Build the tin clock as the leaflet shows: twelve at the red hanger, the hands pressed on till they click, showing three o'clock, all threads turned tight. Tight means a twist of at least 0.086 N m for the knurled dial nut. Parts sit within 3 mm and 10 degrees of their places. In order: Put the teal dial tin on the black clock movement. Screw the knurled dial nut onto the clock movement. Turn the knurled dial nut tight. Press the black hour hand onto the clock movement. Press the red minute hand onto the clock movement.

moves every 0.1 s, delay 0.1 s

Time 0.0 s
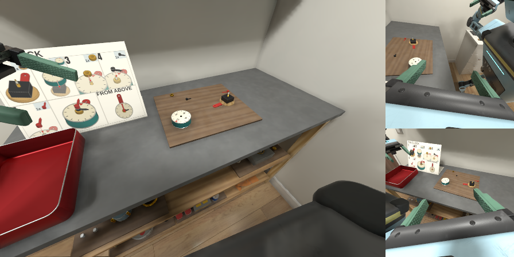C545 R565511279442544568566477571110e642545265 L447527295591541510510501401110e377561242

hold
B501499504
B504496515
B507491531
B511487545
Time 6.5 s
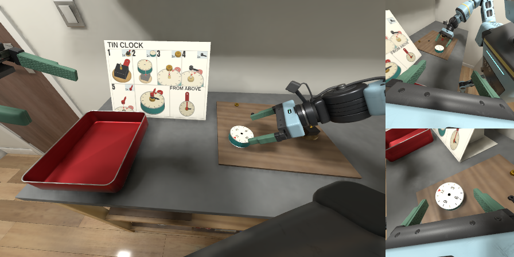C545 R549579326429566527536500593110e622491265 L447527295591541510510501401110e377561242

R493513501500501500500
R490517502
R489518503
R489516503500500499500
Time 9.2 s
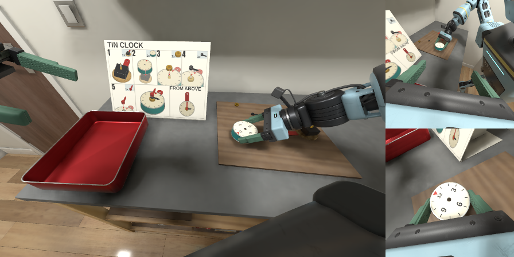C545 R544583328431566529539501592083e621494270 L447527295591541510510501401110e377561242

R532479505500508500500e497481472
R527488504500507500500e499489480
R519493503500505500500
R509496502500503500500
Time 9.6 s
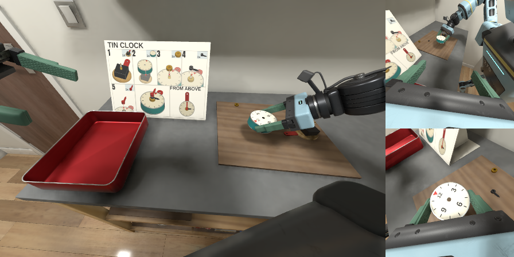C545 R556573330434566536548501588083e620486258 L447527295591541510510501401110e377561242

R503499501
hold
hold
hold
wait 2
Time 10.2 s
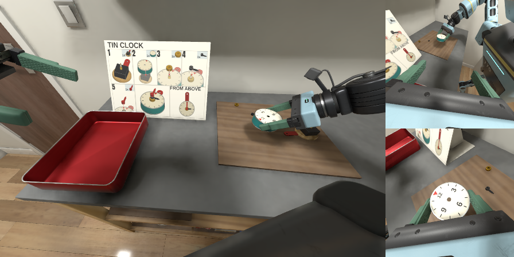C545 R559572330435566538551501586083e620485257 L447527295591541510510501401110e377561242

R509500501500502500500
R519500503500504500500
R530499505500506500500
R538500506500507500500
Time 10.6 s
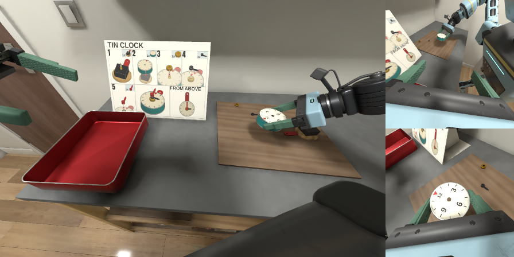C545 R564572331437566540554501584083e621486255 L447527295591541510510501401110e377561242

R546500507500509500500e503499487
R551500507500510500500
R553500508500510499500
R554501508500510499500
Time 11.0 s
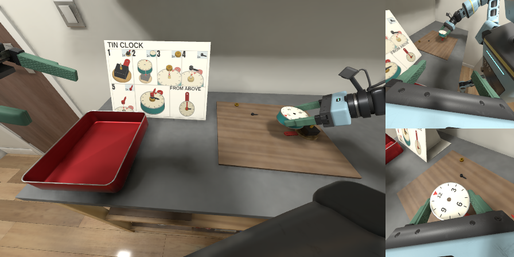C545 R585572334443566548565501576083e623486249 L447527295591541510510501401110e377561242

R552503508500510500500
R548505507500509500500e506506499
R535513505499507500500
R520520503500504499500
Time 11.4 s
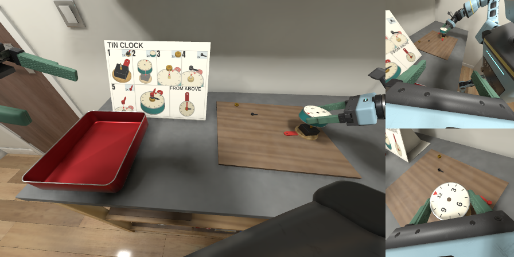C545 R606574337450566556575501566083e626488247 L447527295591541510510501401110e377561242

R508521501500502499500
R502516500500501500500
R500511500
R499507500
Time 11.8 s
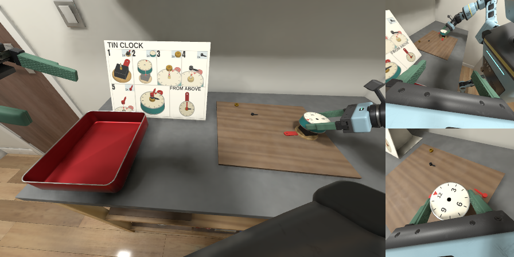C545 R609582337452567557577501564083e630494248 L447527295591541510510501401110e377561242

R500503500
hold
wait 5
R499501498
R499502496
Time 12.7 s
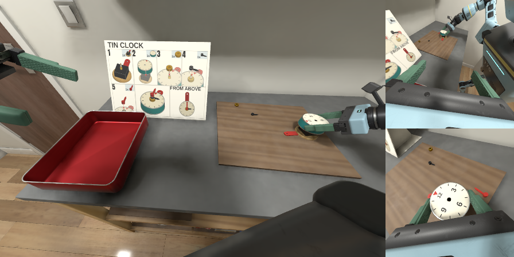C545 R610583337452567557577501564083e631495249 L447527295591541510510501401110e377561242

R499502496
hold
hold
hold
hold
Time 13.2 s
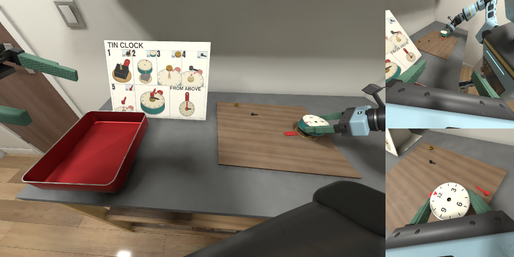C545 R609583336452567557577501564083e631495248 L447527295591541510510501401110e377561242

R500501500
R500503500
R500505500
R500506500500501500500
R500505500
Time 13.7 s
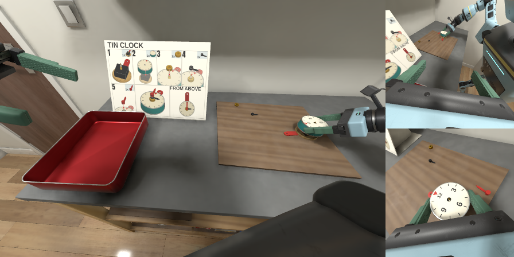C545 R609585336452567557577501564083e632496248 L447527295591541510510501401110e377561242

R500505500
R500505500
R500506500
R500506500
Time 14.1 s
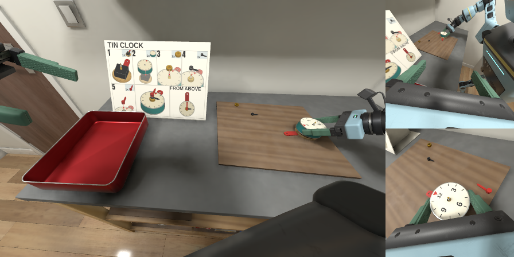C545 R609587336452567557577501564083e633498248 L447527295591541510510501401110e377561242

R500505500
R500505500
R500505500
R500504500
